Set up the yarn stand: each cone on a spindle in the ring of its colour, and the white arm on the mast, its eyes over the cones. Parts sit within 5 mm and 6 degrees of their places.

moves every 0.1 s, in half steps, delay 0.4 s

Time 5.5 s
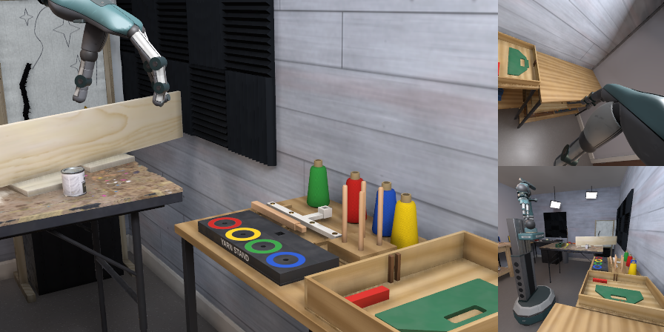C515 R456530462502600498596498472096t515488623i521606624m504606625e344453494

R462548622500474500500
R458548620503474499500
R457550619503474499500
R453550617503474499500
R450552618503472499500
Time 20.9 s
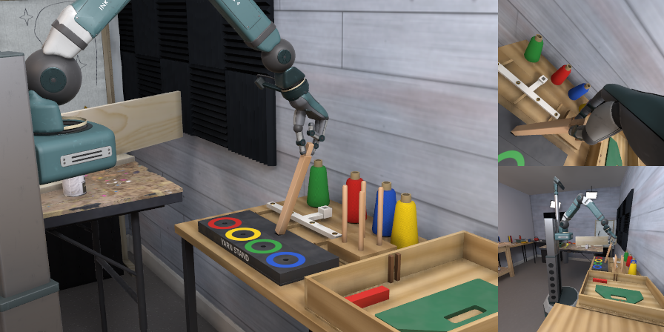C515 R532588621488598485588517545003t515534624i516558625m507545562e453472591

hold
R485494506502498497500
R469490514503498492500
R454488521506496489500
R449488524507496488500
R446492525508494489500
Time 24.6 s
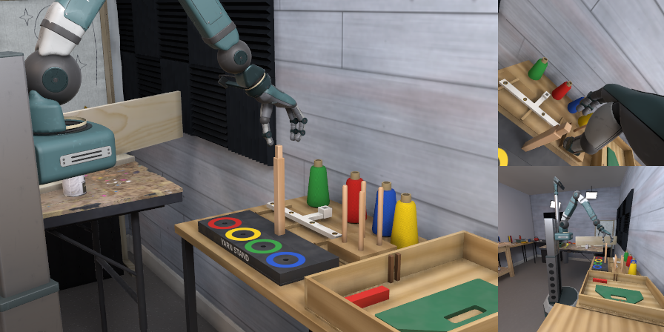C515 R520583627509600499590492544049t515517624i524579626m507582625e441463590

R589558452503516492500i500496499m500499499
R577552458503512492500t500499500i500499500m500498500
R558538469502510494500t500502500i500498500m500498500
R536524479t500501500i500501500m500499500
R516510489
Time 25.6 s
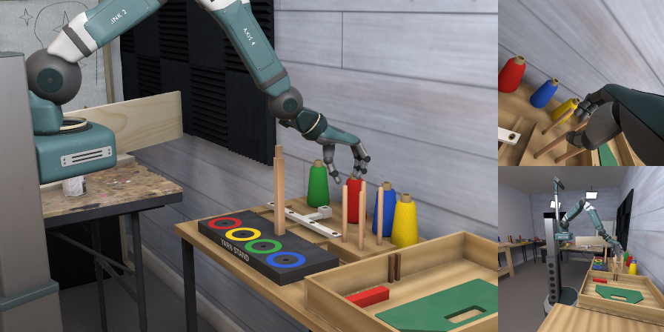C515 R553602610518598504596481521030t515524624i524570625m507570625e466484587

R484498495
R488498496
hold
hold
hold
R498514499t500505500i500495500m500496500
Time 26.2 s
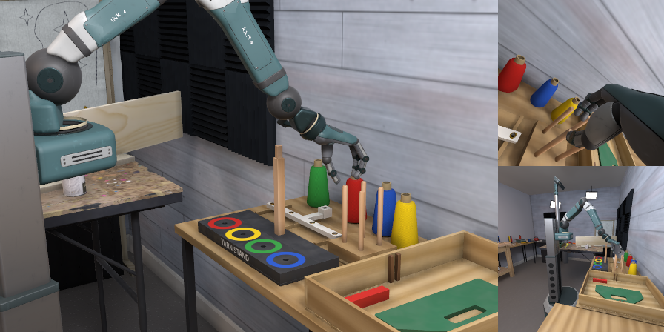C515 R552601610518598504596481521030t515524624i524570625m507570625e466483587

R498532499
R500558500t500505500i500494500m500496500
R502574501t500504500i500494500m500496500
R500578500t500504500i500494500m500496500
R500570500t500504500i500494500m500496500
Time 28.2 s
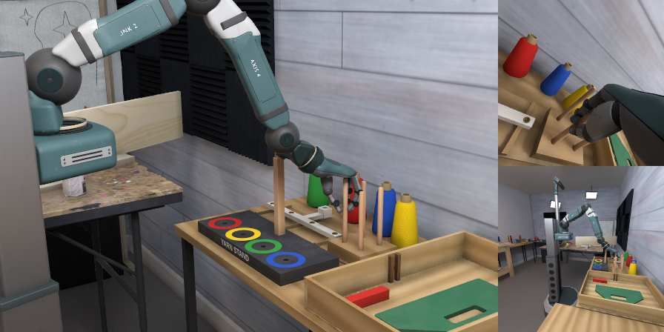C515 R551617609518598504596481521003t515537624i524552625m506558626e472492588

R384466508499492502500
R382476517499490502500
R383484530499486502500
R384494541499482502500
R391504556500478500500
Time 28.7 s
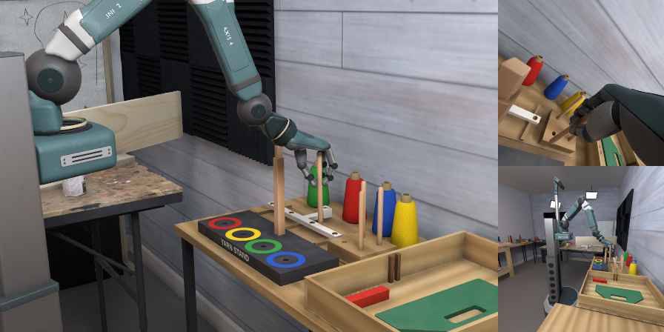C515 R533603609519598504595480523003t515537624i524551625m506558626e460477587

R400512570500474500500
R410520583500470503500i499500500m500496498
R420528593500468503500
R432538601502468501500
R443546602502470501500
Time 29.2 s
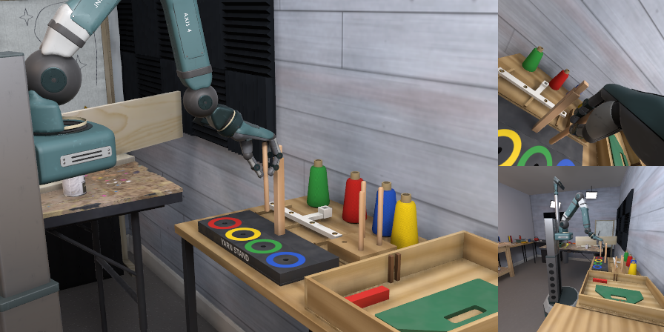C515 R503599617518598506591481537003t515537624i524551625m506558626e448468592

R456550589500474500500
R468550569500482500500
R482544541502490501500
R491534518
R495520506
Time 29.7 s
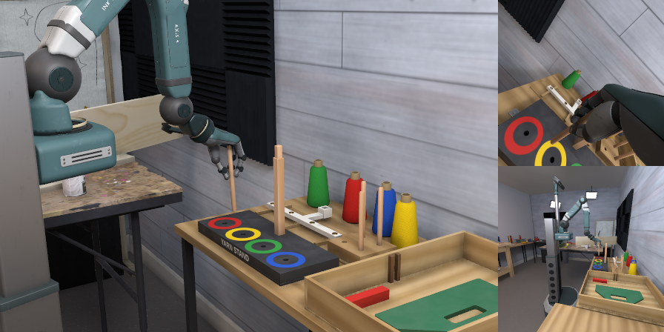C515 R482609643515598511576481562003t515537624i523552625m507558625e447476611

hold
hold
hold
R496502499500498500500
R494502498
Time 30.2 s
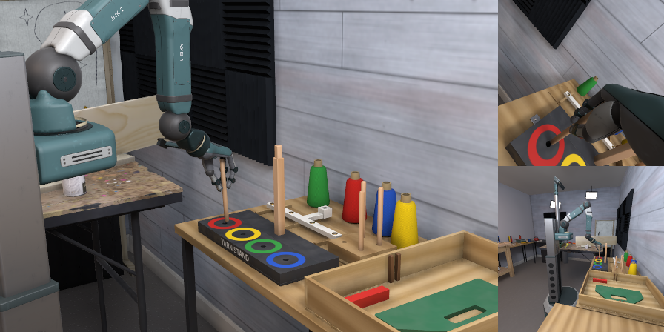C515 R479617650514598512572481567003t515537624i523552625m507558625e449483618

R494502498
hold
R500502500
R500506500
R500508500
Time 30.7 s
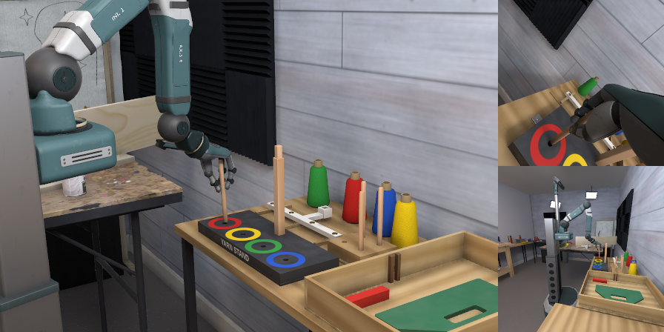C515 R478618650514598512571481568003t515537624i523552625m507558625e449483619

R500510500
hold
hold
Rt499504499i500499500
hold
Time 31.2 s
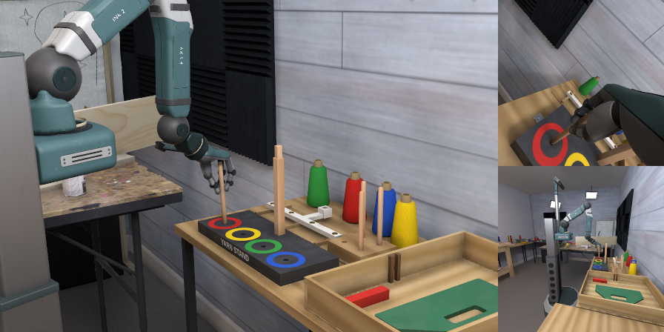C515 R478619650514598512571481568003t515537624i523552625m507558625e450485619

hold
R506504499
R508508499500502500500
R507516500
R503522500
R500524500
R500526500
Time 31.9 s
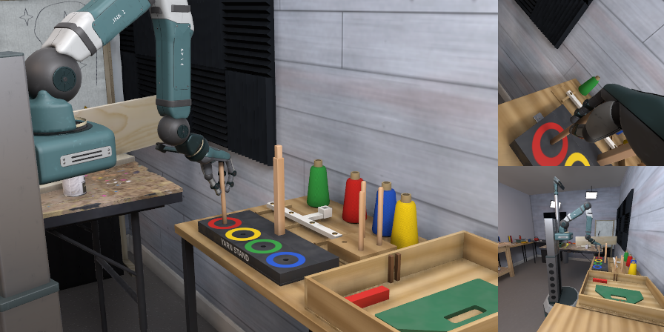C515 R479620650514598512572481567003t515537624i524552626m507558625e451485619

R500528500
R502526501
R500526500
R498528499t500505498i500498499m500498499
R500528500
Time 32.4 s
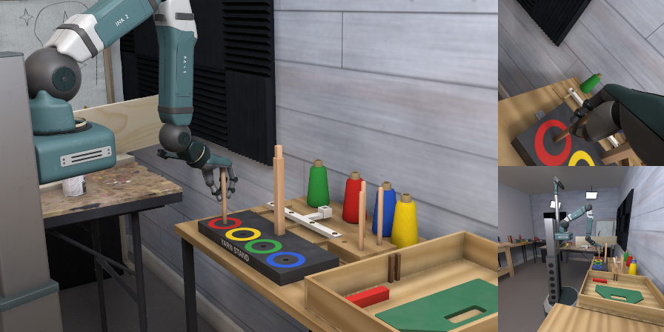C515 R479624650514598512572481567003t515536625i524552626m507558625e453489621

R500528500
hold
hold
R500516500t500503500m500499500
R500500500t500499500i499500500m500499500
R500466500t500498500i500502500m500502500
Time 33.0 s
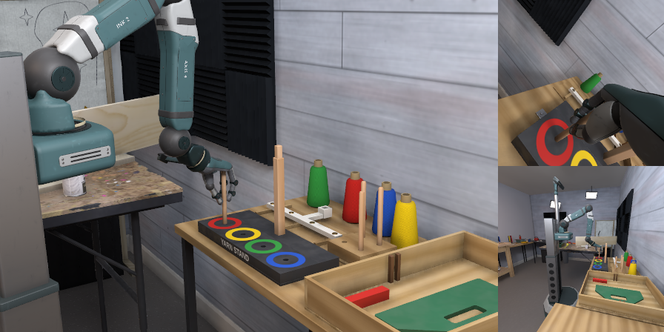C515 R479626650515598513572480567003t515536624i524550625m507557625e454492622

R500428500t500496500i500504500m500504500
R498402499t500490499i502518501m500511499
R504398495t500488500i500514501m500511500
R524402488500506500500t500493500i500513500m500507500
R545408476500512500500
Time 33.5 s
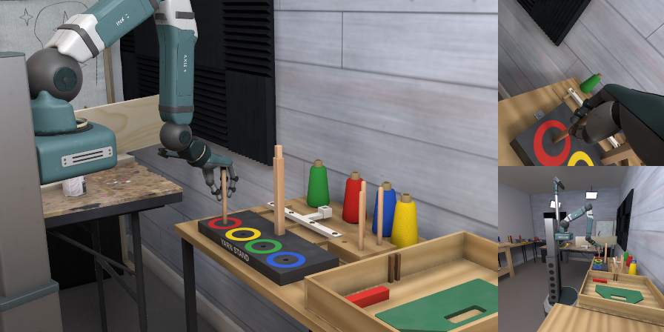C515 R479618650514598512572481567007t515533624i524552625m507559625e450484618

R566414462500518500500
R582422451500522500500i500502500
R595434444500524500500
R601446438499526502500
R608462433500526500500
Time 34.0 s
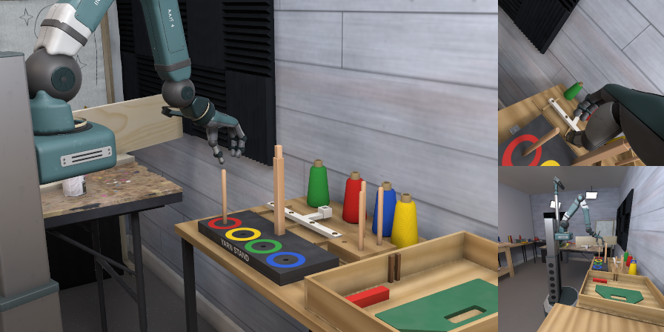C515 R486595646515598512576481562030t515524624i524568625m507569625e438466604

R610478430500526500500
R610500427500524500500
R608518426498522499500
R606534425498522499500
R605544426500520497500
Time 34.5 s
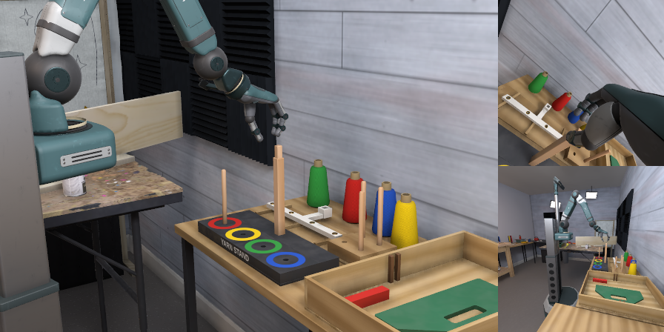C515 R514579629517598508589482541030t515524624i524569625m507569625e436460589

R601554428500518497500
R596562429500518500500
R588562433500516500500
R580558440500512497500
R560546453500508497500
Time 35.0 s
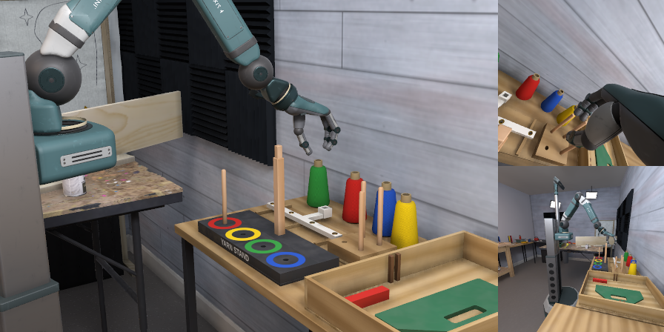C515 R540586613518598505595482525030t515524624i524569625m507569625e450468587

R538532469500506497500
R519516484
hold
R498502499500500500500
R498502499
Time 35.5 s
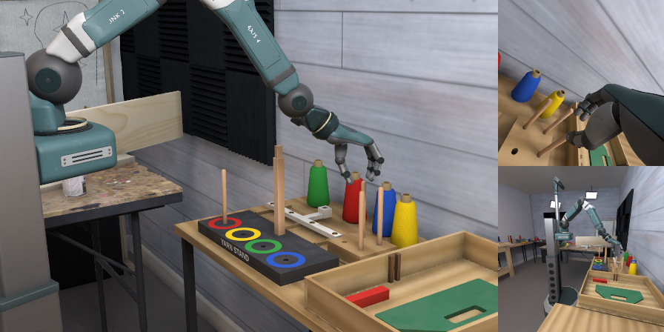C515 R560601597518598502597482513030t515524624i524569625m507569625e468485582

hold
R497500500
R493500500
R490498500
R488498499
hold
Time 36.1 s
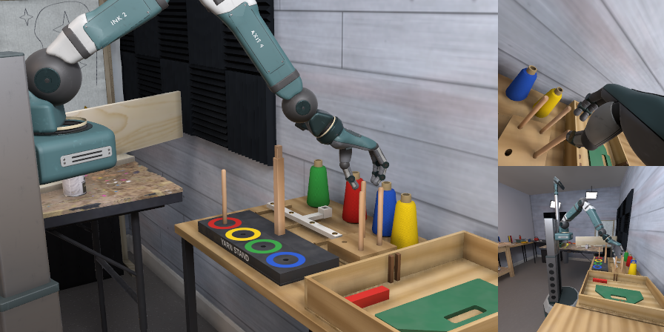C515 R561601597519598502597481512030t515524624i524569625m507569625e469486581

hold
hold
R497516500t500505500i500495500m500495500
R497534500
R500556500t500505500i500495500m500495500
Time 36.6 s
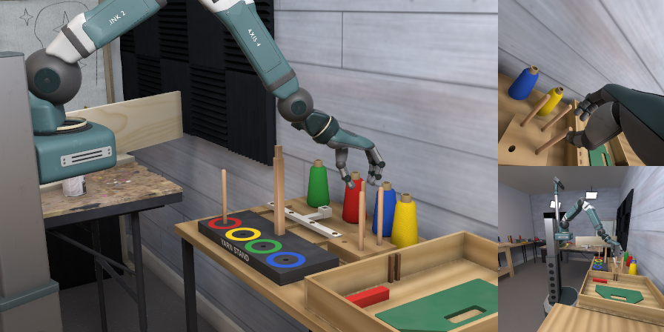C515 R559601596519598502597481512030t515524624i524569625m507569625e468485581

R502572501t500505500i500495500m500495500
R500578500i500495500m500495500
R500572500t500504500i500495500m500495500
R500552500t500504500i500494500m500495500
R498532499t500505500i500494500m500495500
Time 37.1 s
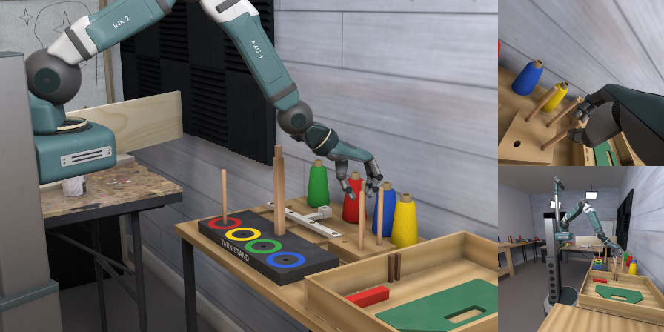C515 R559610597518598502597481512020t515529624i524564625m507564625e471489582

R500514500t500505500i500494500m500495500
Rt500505500i500494500m500497500
Rt500502499i499498499
Rt500504498m499498498
R500500500
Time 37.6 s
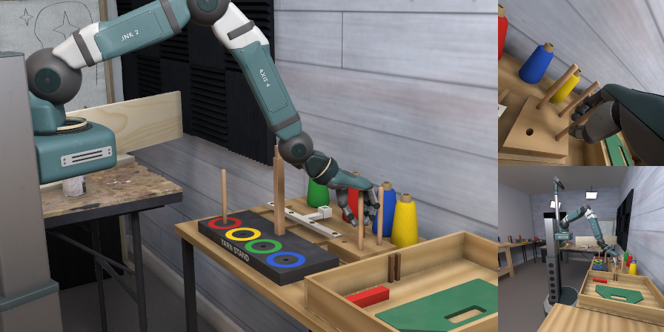C515 R559624597519598502597481512006t516535625i524556626m507557626e478502582

R500488500
R500472500
R497454500
R492442504
R472442511500498500500
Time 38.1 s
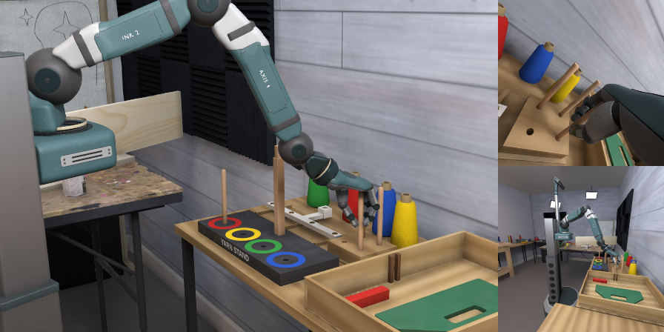C515 R559624597519598502597481512005t516536624i524555625m506556625e478502583

R447446520500494500500
R421452526500492500500
R400458530500490500500
R390470533499490502500
R388478533499488502500
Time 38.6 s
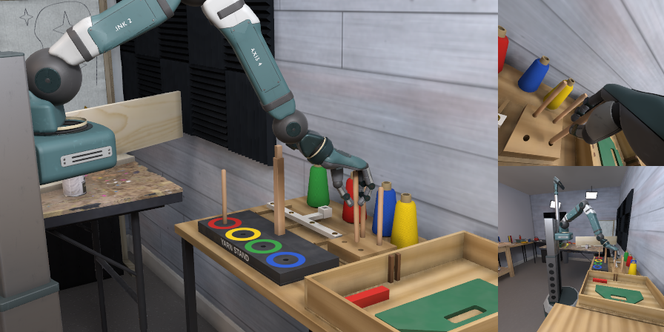C515 R553610599519598503597481514005t516536624i524555625m506556625e470488583

R385488536500486500500
R386496542502486501500
R390506547500482503500
R395516556499480502500
R404528565500476500500
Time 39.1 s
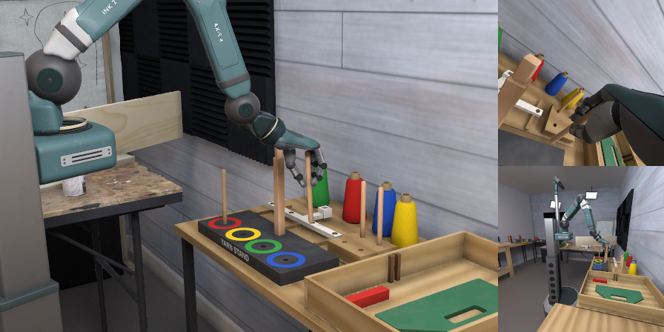C515 R524602607519598504595480524005t516536624i524555625m506556625e457474587

R414538571502476501500
R434546565502478501500
R455550554502482501500
R476544535
R491532516502496501500
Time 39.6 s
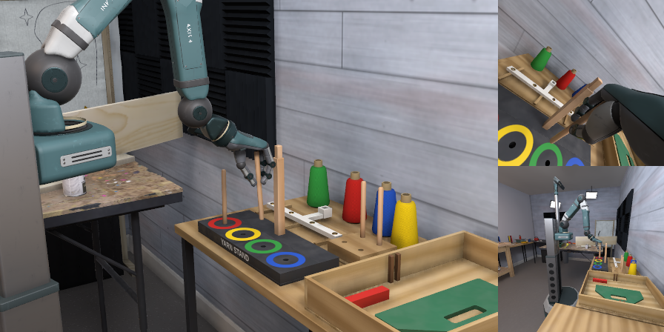C515 R497607622518598508589481542005t516536624i524555625m506556625e453474597

R498516503t499503499m500499500
R499506502
hold
hold
R500500497
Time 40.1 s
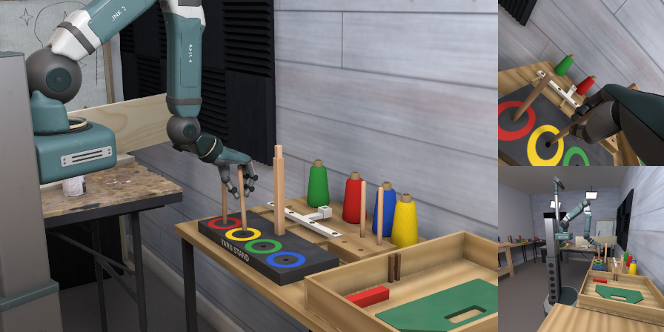C515 R491617629517598509585481549005t516536624i524555625m506556625e457482606

R498502493
R498506496
R500508497500500500500
R501508498
R500510500
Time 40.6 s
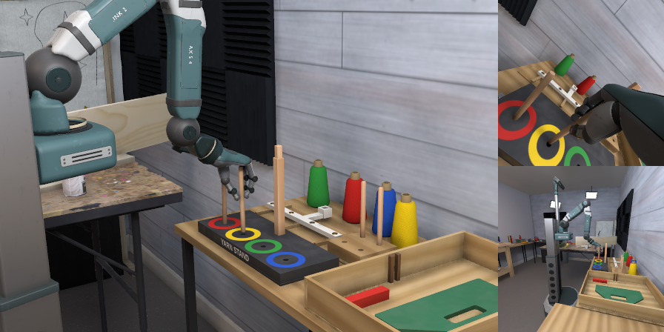C515 R491617629517598509585481549005t515536624i524555625m506557625e458483606

hold
R500502500
hold
hold
R502504501
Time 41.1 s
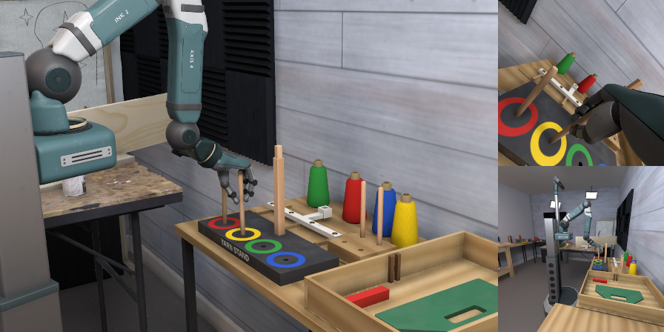C515 R491619629517598509585481549005t515536624i524555625m506557625e460485607

R502508504
R500514503
R500520500m500497499
R500524500
R500528500
R500530500
R500532500
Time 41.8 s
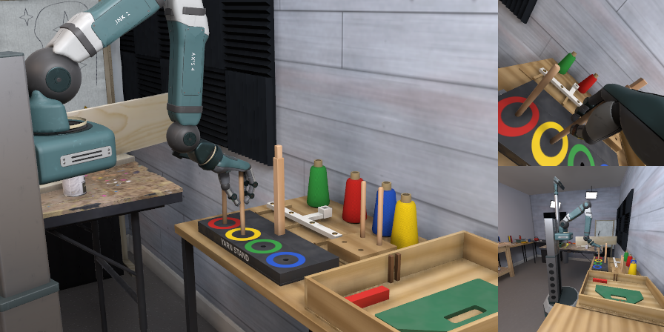C515 R491621629517598509585481549005t515536624i524555625m506557625e461487608

R500532500
R500530500
hold
R500528500
hold
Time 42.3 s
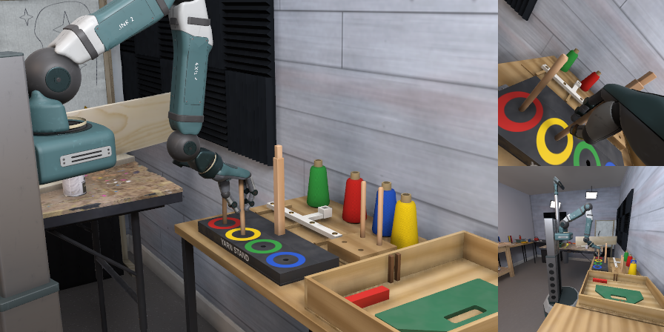C515 R491626629517598510585480549005t515536624i524555625m506556625e464492609

hold
R498518499m500499500
R500504500t500501500
R500474500t500499500i500501500m500501500
R500440500t500496500i500503500m500503499
R500412500t500495500i500506500m500505499
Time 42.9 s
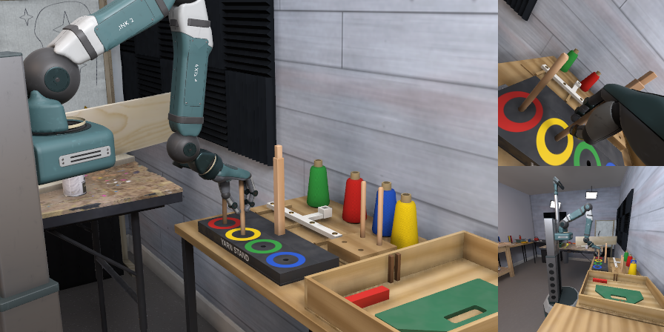C515 R491626629518598510585480549005t515536624i524555625m506556625e464492609

R500404497t500488500i500514500m500513500
R505418486499504502500t501492500i500512500m500511500
R516436472499508502500m500507500
R536446452500516500500
R558454439500522500500
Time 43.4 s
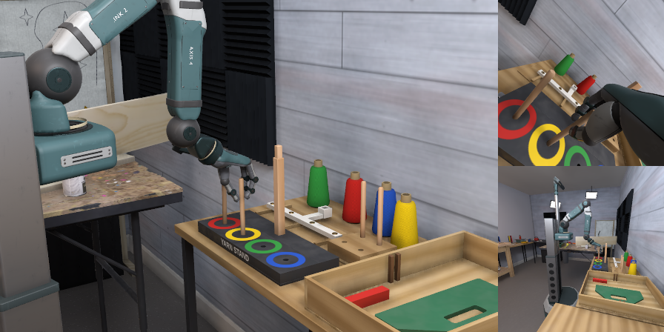C515 R491612629517598509585481549013t514531624i524559625m506560625e453475603

R582468441500522500500
R602480451500520500500
R614496471500516500500
R621508486498512499500
R622514497498508499500
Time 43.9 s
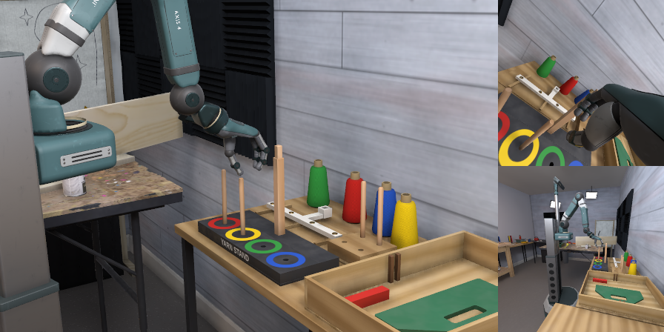C515 R500596618517598507591481538030t515524624i524569625m506569625e445465590

R620518503498506499500
R621520508500504497500
R619520512501504498500
R613518510501504498500
R600514507
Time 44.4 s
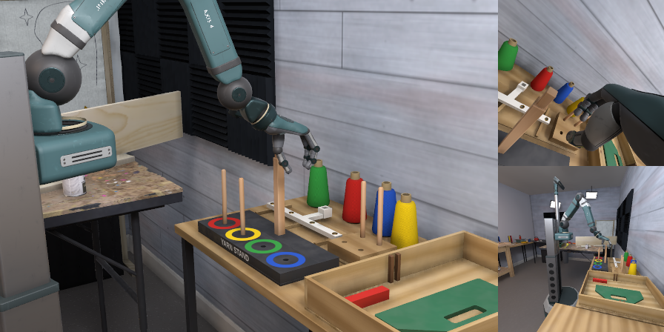C515 R528596613517598505595482527030t515524624i524569625m506569625e454471588

R574510505500502497500
R549506504
R523504502
R507502500
R500500500500500500500
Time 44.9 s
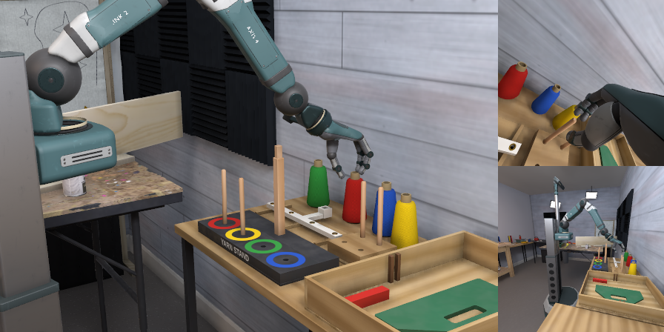C515 R561601616518598504595482523030t515524624i524569625m506569625e469488589

R500500500
hold
hold
R494500501
R489498502
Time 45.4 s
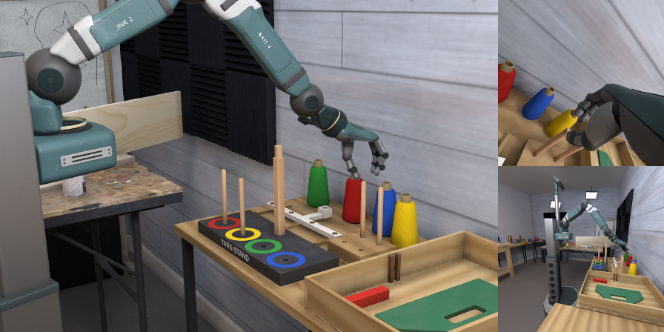C515 R565601616518598504596481523030t515524624i524569625m506569625e470490590

R489498502
hold
hold
hold
R502516501t500504500i500496500m500495500
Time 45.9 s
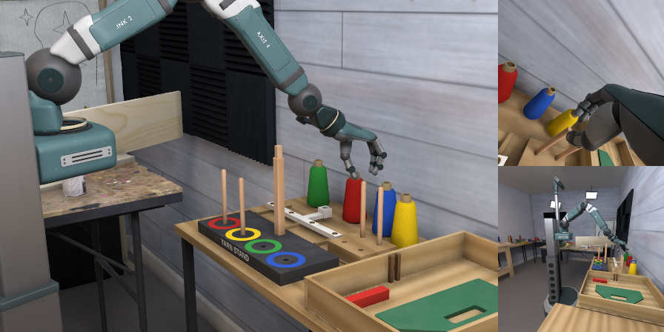C515 R563601616518598504595481523030t515524624i524569625m506569625e470489590

R502534501
R502556501t500504500i500496500
R500572500t500504500i500495500m500495500
R497578500m500495500
R500570500t500503500i500495500m500495500
R500552500t500503500i500495500m500495500
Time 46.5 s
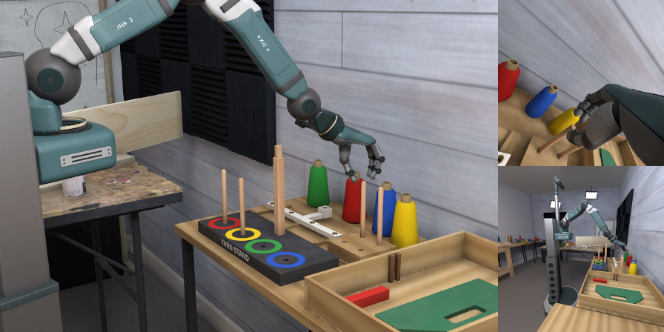C515 R564605616518598504595481523025t515527624i524567625m506566625e471492590

R500532500t500503500i500495500m500495500
R498514499t500504500i500495500m500495500
R500504500i500495500m500495500
Rt499504500i500495500m500495500
Rt499499500i500495500m500500499
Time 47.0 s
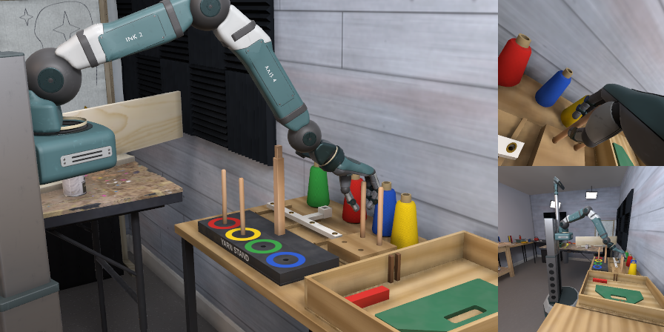C515 R564623616518598504595481523012t516532624i524560625m506558625e478506592

R498498499t500503499i499499499m500498498
R498486499t500504498
R500468500t500506498i500500499m500497499
R494444501t500505499i500499500
R484428498i500498500
